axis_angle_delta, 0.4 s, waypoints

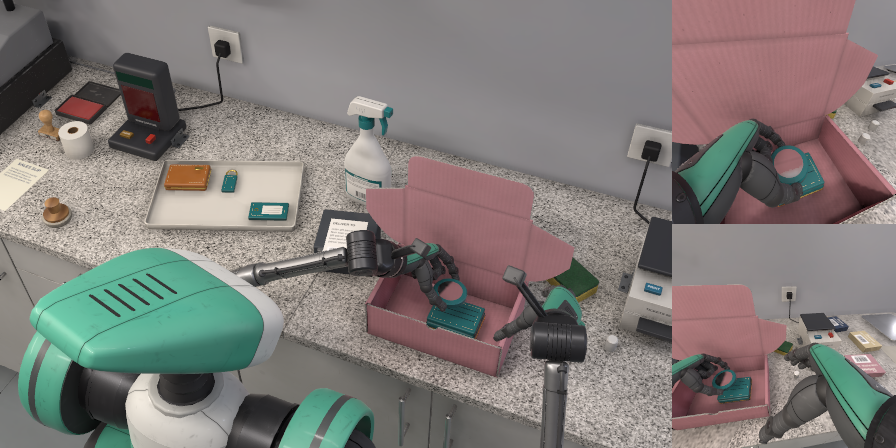R 421 -381 228, 25 51 -82, 91 -42 1, 96, tips 15 -12 123, 21 106 124, 4 106 125, -13 107 122, -28 104 102. L 529 -220 95, -1 -57 -82, -100 1 1, 39, tips 16 -10 124, 15 -83 126, 6 -45 63, -10 -43 56, -22 -42 50. Base. Camera -429 -491 1295, 62 32 -72, 42 -91 -5

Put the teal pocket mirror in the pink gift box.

right position: 0.0 0.0 0.0; rotation: -0.06 -1.00 -0.08 0.2
left position: 0.1 -1.4 -4.4; rotation: -0.37 -0.06 0.93 0.6; gripper: 2.3; thumb: 0.1 -1.5 -0.1; index: 0.1 1.5 -0.1; middle: 0.0 0.1 0.1; ring: 0.1 0.1 0.0; little: 0.0 0.0 0.0
base: 0.0 0.0 0.0
